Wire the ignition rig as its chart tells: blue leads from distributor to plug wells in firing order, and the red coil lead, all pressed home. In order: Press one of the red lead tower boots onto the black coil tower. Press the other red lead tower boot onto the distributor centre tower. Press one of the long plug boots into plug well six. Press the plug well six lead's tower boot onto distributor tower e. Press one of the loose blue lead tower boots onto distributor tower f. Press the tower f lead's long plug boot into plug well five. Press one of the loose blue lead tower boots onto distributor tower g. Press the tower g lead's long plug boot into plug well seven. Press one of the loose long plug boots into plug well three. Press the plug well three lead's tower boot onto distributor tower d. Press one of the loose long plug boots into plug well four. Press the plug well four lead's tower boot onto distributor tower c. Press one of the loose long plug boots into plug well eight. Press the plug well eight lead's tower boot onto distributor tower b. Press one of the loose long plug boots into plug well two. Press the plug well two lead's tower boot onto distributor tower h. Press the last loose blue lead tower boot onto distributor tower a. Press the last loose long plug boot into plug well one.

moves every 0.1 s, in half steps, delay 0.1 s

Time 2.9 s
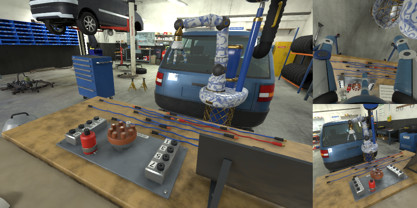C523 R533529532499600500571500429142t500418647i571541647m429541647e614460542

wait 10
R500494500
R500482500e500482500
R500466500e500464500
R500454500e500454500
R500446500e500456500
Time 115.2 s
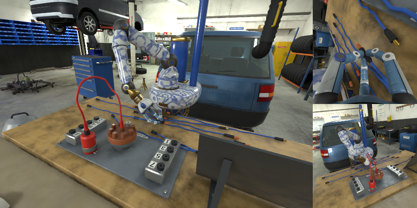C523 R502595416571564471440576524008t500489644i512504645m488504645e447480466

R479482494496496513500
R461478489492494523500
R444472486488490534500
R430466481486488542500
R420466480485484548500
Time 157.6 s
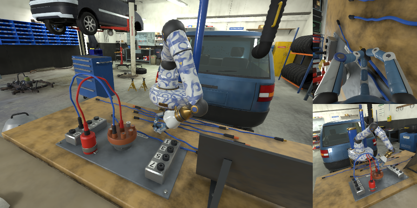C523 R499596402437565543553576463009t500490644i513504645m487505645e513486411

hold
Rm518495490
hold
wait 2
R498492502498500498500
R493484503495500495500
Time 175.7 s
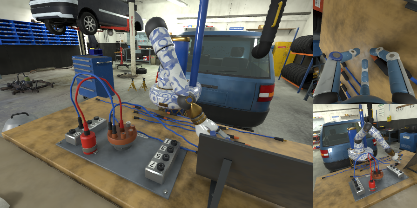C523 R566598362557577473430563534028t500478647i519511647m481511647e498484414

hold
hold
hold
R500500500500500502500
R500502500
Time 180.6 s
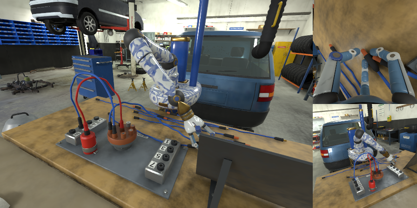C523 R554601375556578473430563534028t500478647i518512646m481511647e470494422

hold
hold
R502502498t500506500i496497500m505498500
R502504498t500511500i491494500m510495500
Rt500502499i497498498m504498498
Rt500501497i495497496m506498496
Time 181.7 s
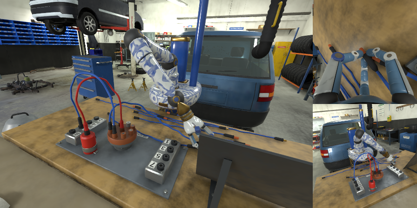C523 R554602375556578473430563534012t500488643i513505644m486506644e470494422

hold
hold
R507496497
R514494492
R523494488
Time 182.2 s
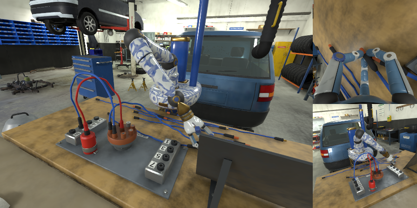C523 R555602374556578473430563534011t500488644i513505644m487506644e472494421

R529496483
R534498480
R534500480
R529500483m506497498
R525498486
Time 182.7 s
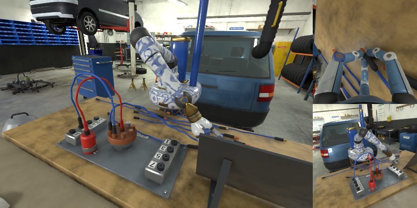C523 R563601370556578473430563534011t500488644i513505644m487506644e480493416

hold
Rt500502499
hold
R500500500
hold
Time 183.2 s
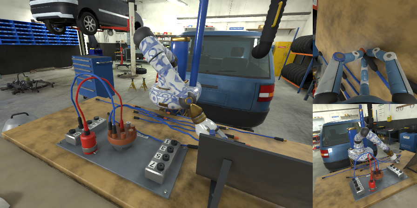C523 R565601368556578473430563534011t500488644i513505644m487506644e482493415

hold
hold
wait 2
Ri494498498m505498498
Rt500501499i498499499m502499499
Rt500499500i500501500m499500500
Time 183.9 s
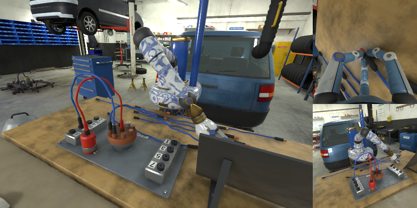C523 R565601368556578473430563534011t500488644i514505645m487506644e482493415

Rt500498500i501501499m499501500
Rt500498500i501501499m498501500
Rt500498500i501501500m498501500
Ri501501500
R500500500
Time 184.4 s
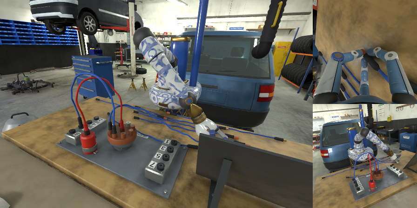C523 R565601368556578473430563534017t500485644i516506645m485507644e482493415

Rt500497502i501502501m499502501
R498502502500502498500t500495502i502503501m498503501
R495502505498504498500t500495502i502503501m498503501
R486502512497508495500i502503501m498502501
R479502515496512491500t500498501
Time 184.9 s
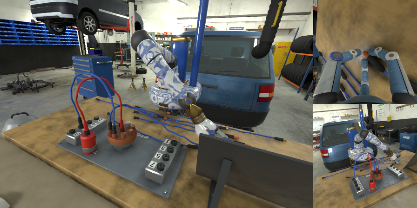C523 R565602369557577471431564535024t500480646i518509646m483510645e472502417

R481500515496514489500m499501501
R486500512496512491500
R493500505
R498500502
R500500500
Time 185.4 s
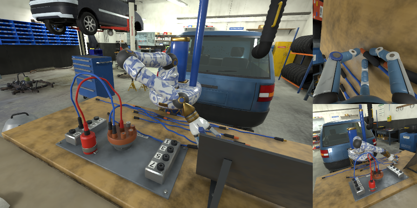C523 R561601371558572463439569538027t500479646i519511646m481511646e460516424

hold
hold
hold
R500502500
R500504500
R500508500
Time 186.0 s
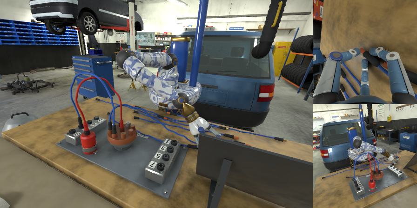C523 R561602371558572463439569538026t500479646i519510646m482510646e460516424

R500500500
Rm499502501
Ri501502501m499503501
hold
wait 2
R483500503t500501500i500501501m500501501
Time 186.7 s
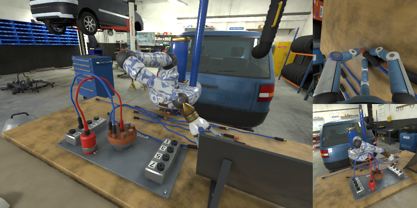C523 R561602371558572463439569538026t500479646i519510646m482510646e460516424

R468502506t500506500i495498500m505498500
R475508506t500511500i491495500m509495500
R491514503t500503499i495498498m505498498
R500512500t500506496i490496495m510496494
R500510498t500512493i485495491m516495491
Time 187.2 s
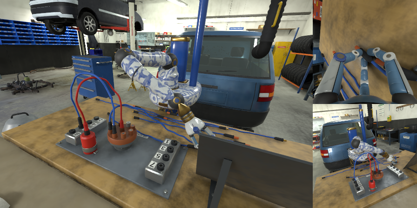C523 R556603373559572463439569538016t500483647i515505646m486505646e457516426

Rt500513493i485496492
hold
Ri487496494
hold
hold
hold
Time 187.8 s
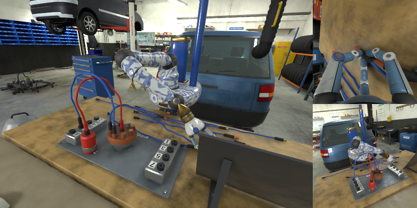C523 R557603373559572463439569538012t500485645i512504644m487504645e457516426

hold
R500490500
R500474500
R502462500
R502462500t500506497i487494492m515493491
R502476500
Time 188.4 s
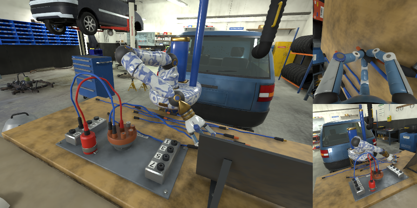C523 R557597373558572463439569538009t500489643i512506645m488506645e458508427

hold
Ri487494493
hold
hold
R498494500500500502500
R494488497497498506500
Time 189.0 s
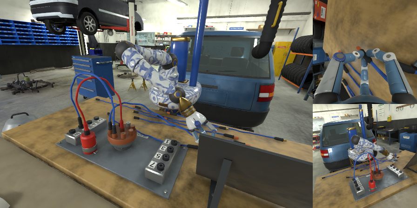C523 R557595373558573463438569538009t500489643i512506644m487506645e459506427

R489482494492492511500
R479476490489488518500
R470470484483482527500e540412505
R463466481479478537500t500505498m516493491
R459462478478474543500
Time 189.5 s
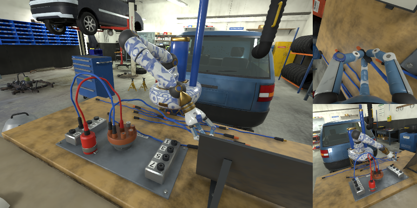C523 R551590370550578461424560524009t500489643i512506644m487506645e467487428

R456462476477470547500
R454464473479468549500
R450460471479468549500e621408530
R451456469479468549500
R450462473483468550500
